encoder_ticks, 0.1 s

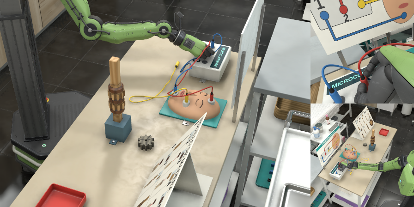R joints 22 24 71 -35 84, 687 -391 70, 72 27 -64, 42 -91 8, 0, tips 19 36 105, 19 56 108, 7 45 63, -10 43 55. Torso joints 710. Base. Camera 184 -1968 1155, 13 76 -64, 99 -17 0
2303,2318,2856,1647,3009,0,19,36,105,19,56,108,7,45,63,-10,43,55,710,0,0,2048

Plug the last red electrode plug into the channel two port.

2301,2320,2858,1636,3011,0,20,54,94,23,36,94,7,45,62,-10,42,56,710,0,0,2048
